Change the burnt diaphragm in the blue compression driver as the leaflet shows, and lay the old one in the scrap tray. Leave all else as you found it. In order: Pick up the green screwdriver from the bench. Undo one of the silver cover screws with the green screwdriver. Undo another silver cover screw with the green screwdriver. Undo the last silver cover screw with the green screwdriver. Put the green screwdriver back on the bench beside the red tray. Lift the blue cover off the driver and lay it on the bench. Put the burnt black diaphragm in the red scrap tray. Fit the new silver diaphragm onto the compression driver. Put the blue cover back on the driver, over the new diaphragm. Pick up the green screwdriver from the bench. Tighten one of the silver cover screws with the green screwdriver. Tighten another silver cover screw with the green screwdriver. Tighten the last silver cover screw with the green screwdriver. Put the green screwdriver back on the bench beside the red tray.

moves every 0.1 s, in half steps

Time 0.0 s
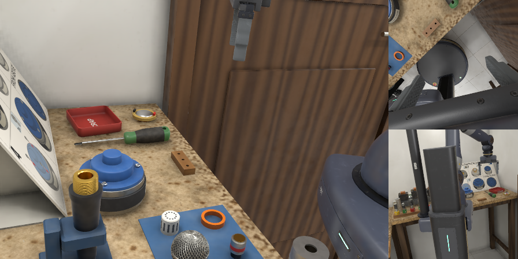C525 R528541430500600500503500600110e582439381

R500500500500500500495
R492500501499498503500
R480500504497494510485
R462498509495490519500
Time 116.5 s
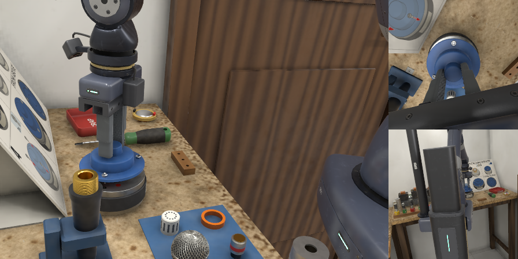C525 R478575385500600500528500596029e537457378

R506466515
R517474553
R528488592
R534502611
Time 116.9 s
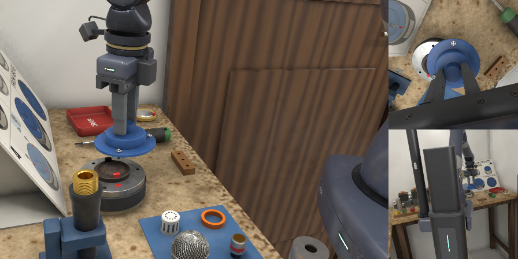C525 R482570399500600500528500596029e542454383

R532516606
R526548580
R517574549
R509574522
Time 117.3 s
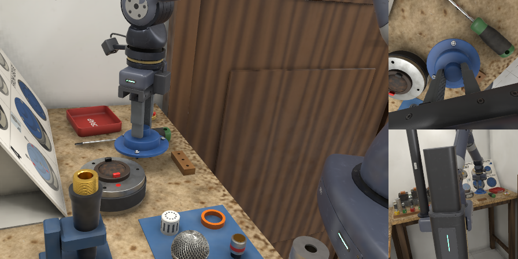C525 R487582414500600500528500596029e539459393

R503558507
R502536499
R502522499
R502510499
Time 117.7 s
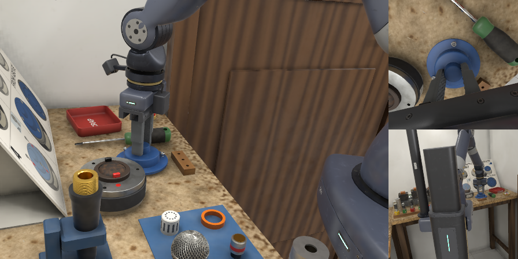C525 R487590415500600500528500596029e534464395

R500504500500500500513
hold
R502502499
hold
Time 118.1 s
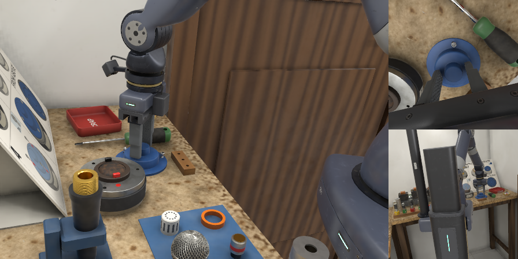C525 R487591415500600500528500596042e533464396

hold
hold
R500488500
R500476500
R502464499
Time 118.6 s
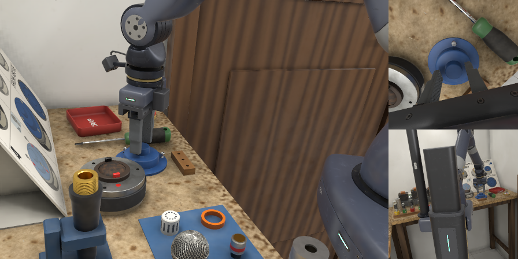C525 R487587414500600500528500596042e535463395

R501458491500500500511
R490462459
R478470423500500500522
R472484403
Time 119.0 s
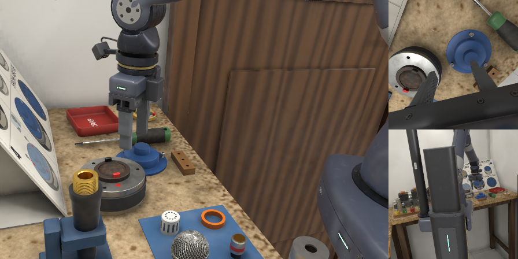C525 R483580403500600500528499596064e538459389

R473494401498500501511
R478498418
R483500436
R492500464
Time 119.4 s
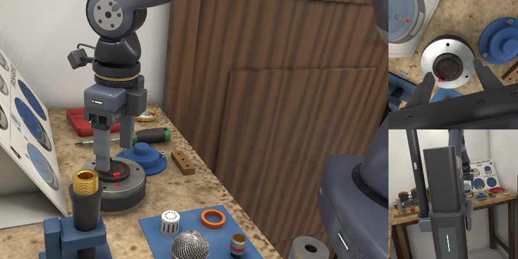C525 R479580386500600500528500596071e535459379

R497500482500500500500
hold
hold
hold
R502506499
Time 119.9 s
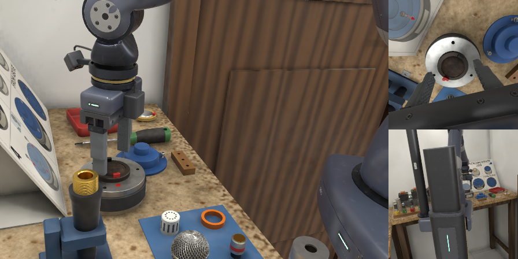C525 R479580385500600500528500596071e535459378

R501514497
R501518497
R500518500
R501514502
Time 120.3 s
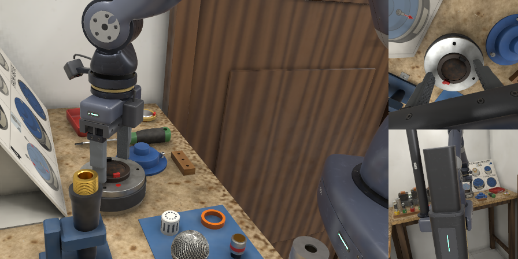C525 R478584384500600500528500596071e533461378

R501510502500500500497
hold
hold
R502498499500500500497
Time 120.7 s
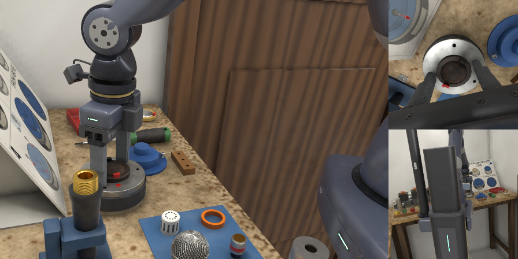C525 R478585384500600500528500596068e532462378

hold
R503498501500500500497
hold
R503498501501500502497
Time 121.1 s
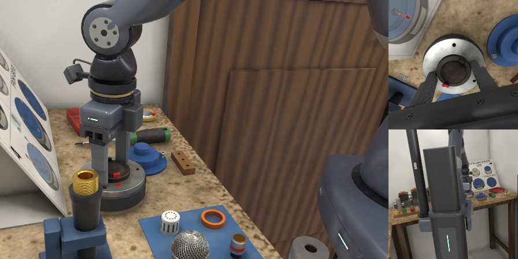C525 R478585384501600500528500596062e532462378

hold
R502500499500500500497
hold
R500500500
hold
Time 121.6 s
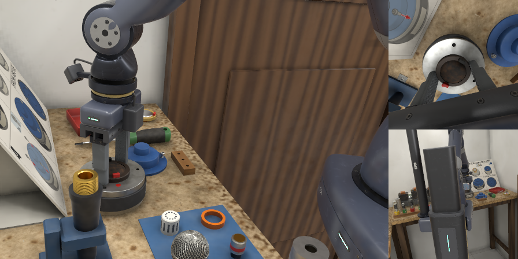C525 R478585384500600500528500596058e532462378

hold
R502494499
R501486502
R499474507
R494468522
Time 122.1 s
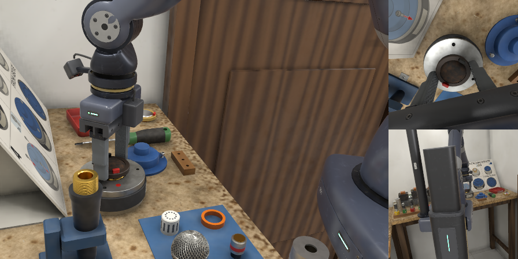C525 R478582385500600500528500596058e533460378

R483478559
R470490592498498501500
R466498608
R465500611
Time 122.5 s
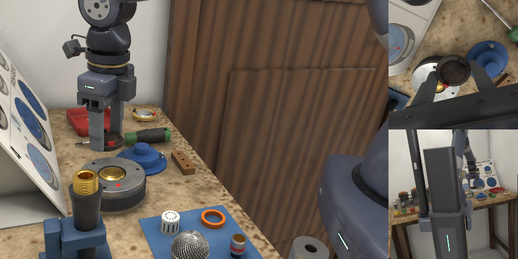C525 R472579402500600499527501596058e532463387

R465500611502498499500
R465498611
R467498610
R467500610
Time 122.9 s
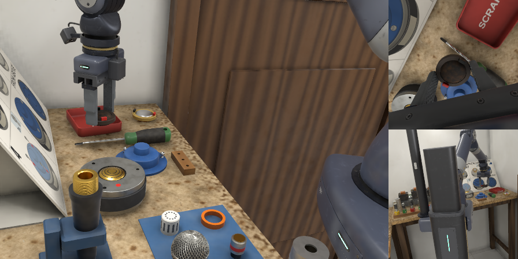C525 R464579427501600500526500596058e527472400

R465504611501498502500
R468508603
R477522576
R486534546
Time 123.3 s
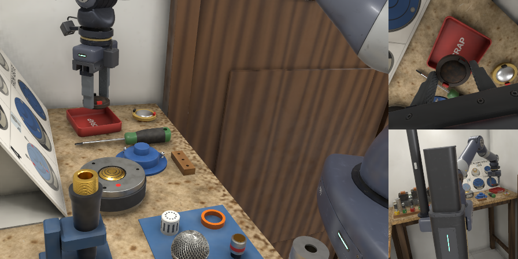C525 R457582448500600499526500597058e523486411

R494528517
R500516504
hold
hold
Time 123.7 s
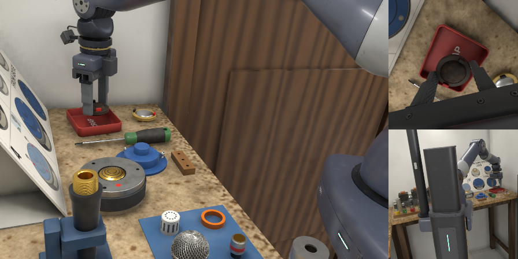C525 R456587451500600500526500597058e522491413

hold
hold
hold
R501498497
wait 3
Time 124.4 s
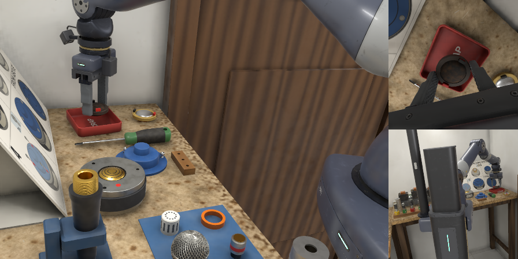C525 R456586451500600500526500597058e522490413

R497510499
R494524500
R494530500
R498528501
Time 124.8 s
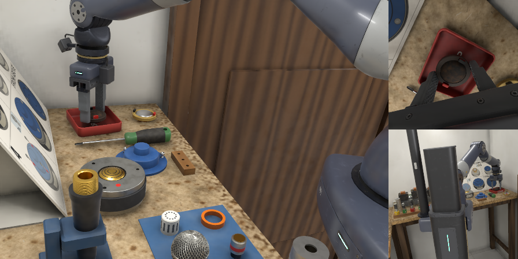C525 R454592451500600500526500597058e520494414

R502520499
R504512500500500500508
R502506499
hold
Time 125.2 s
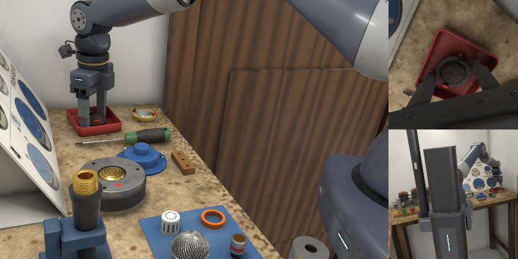C525 R454595451500600500526500597066e519496414

R502498499
hold
hold
hold
R502488499
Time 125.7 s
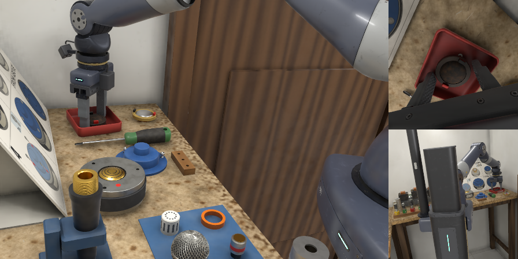C525 R455595451500600500526500597066e519496414

R502476499500498500500
R505466502500496500500
R516464509500486500503
R548472528500450500500
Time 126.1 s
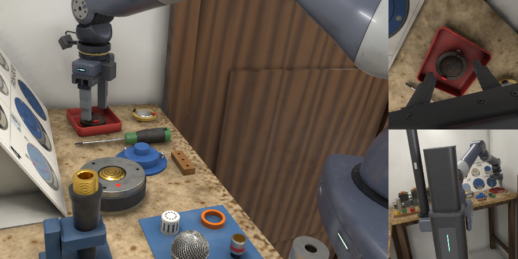C525 R456588452500600500520500598069e521492414

R579486546500416500500
R594492557500400500500
R594498557500398500500
R576506545500416500500
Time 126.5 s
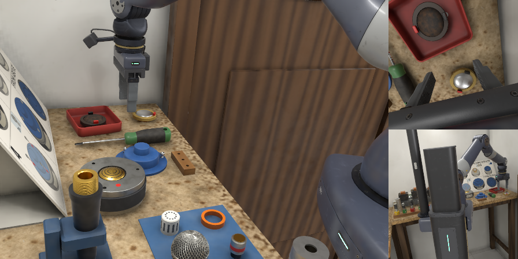C525 R475587464500600500452500588069e531483420

R556512532499440498503
R530512516499468498500
R509510505500490500500
R502506499
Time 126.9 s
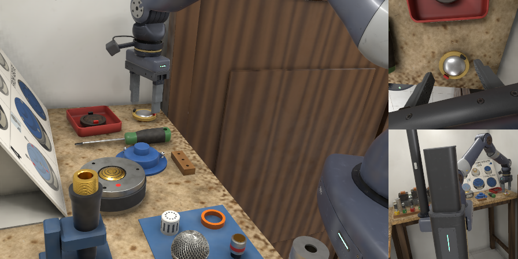C525 R482589468500600500430500571072e534482423

hold
hold
hold
R500508500
R498516501
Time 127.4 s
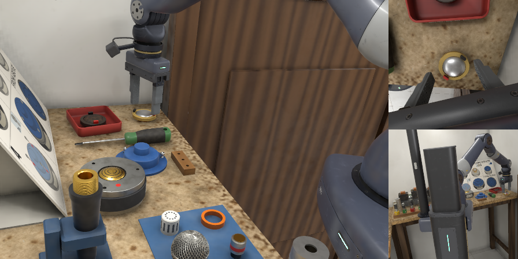C525 R482590468500600500430500571072e534483423

R500520500
R502518499
R502514499
R502508499500500500497
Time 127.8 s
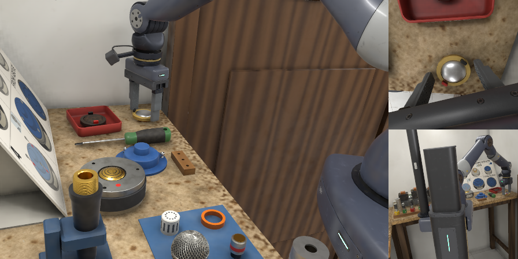C525 R482595468500600500430500571072e533486424

R502504499
R500500500500500500497
hold
R502498499500500500497
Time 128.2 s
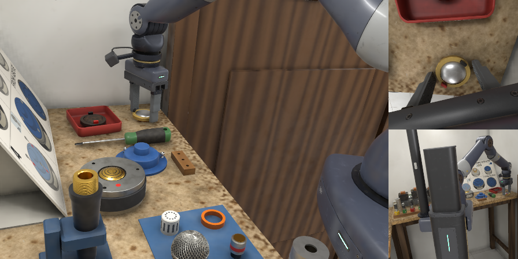C525 R482595468500600500430500571066e533486424

hold
R502498499500500500497
hold
R501498497501500502497
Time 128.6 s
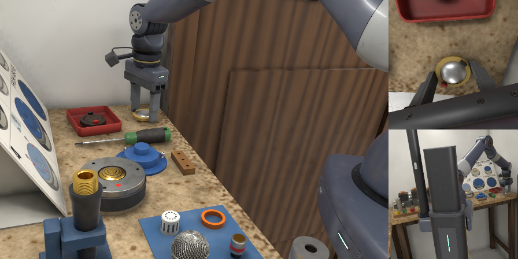C525 R482595468500600500430501571060e533486424

hold
R502498499500500500497
hold
hold
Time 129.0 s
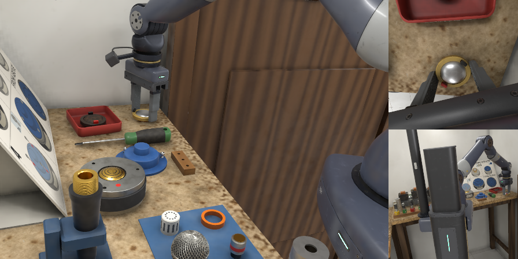C525 R482595468500600500430500571057e533486424

hold
R500478500
R500456496
R500438478500506500500
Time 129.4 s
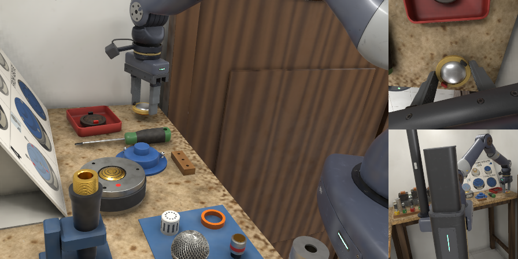C525 R482589468500600500430500572057e534483423

R499432453500514500500
R499452421500524500500
R498480393500534500500
R495496379500538500500
